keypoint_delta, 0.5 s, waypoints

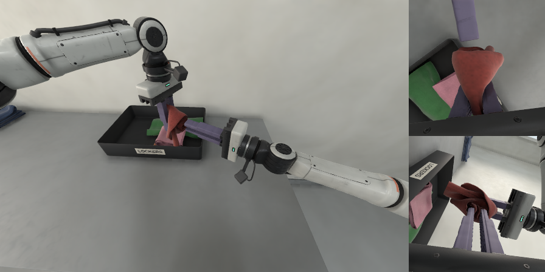R -44 268 332, -88 -1 48, -6 -99 -12, 12. L -120 301 374, 0 100 0, -48 0 -87, 15. Base. Head 6 43. Camera 513, 0 68 73, 100 0 0

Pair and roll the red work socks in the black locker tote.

R500500500 L488499507502501505497501495 B500500500 E501500
